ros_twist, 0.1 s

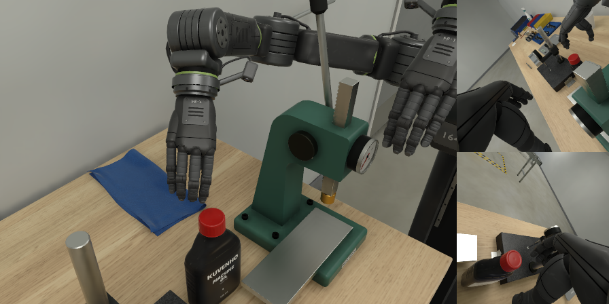R 650 -272 1127, 10 -6 -99, 72 70 3, 60, tips 12 3 104, 17 76 105, 4 75 105, -11 76 102, -23 77 91. L 470 -66 1218, 0 0 -100, -100 0 0, 81, tips 13 10 103, 18 -89 104, 3 -90 105, -11 -90 102, -24 -88 86. Camera 964 60 1513, -60 -53 -60, -66 75 0

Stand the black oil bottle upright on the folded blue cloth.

right_twist: {linear: {x: -0.002, y: 0.079, z: 0.020}, angular: {x: 0.02, y: -0.05, z: 0.19}}
right_gripper: {position: 0.060}
right_thumb: {thumb_x: 0.000, thumb_y: 0.000, thumb_z: 0.000}
right_index: {index_x: 0.000, index_y: 0.000, index_z: 0.000}
right_middle: {middle_x: 0.000, middle_y: 0.000, middle_z: 0.000}
right_ring: {ring_x: 0.000, ring_y: 0.000, ring_z: 0.000}
right_little: {little_x: 0.000, little_y: 0.000, little_z: 0.000}
left_twist: {linear: {x: 0.000, y: 0.000, z: 0.000}, angular: {x: 0.00, y: 0.00, z: 0.00}}
left_gripper: {position: 0.081}
left_thumb: {thumb_x: 0.000, thumb_y: 0.000, thumb_z: 0.000}
left_index: {index_x: 0.000, index_y: 0.000, index_z: 0.000}
left_middle: {middle_x: 0.000, middle_y: 0.000, middle_z: 0.000}
left_ring: {ring_x: 0.000, ring_y: 0.000, ring_z: 0.000}
left_little: {little_x: 0.000, little_y: 0.000, little_z: 0.000}
